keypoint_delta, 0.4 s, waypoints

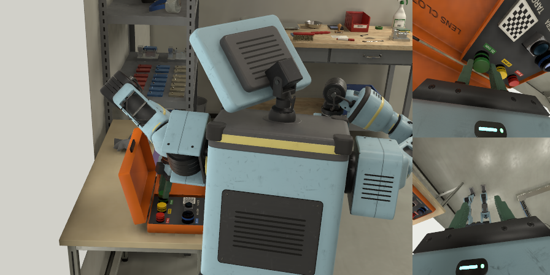R 414 755 1573, 0 100 0, 98 0 -19, 58. L -129 985 1677, -20 98 -9, 41 0 -91, 36. Base. Camera 1052, 1 41 91, 100 -3 0

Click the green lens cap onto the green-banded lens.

R500500500 L500503501498501507504501493 B500500500
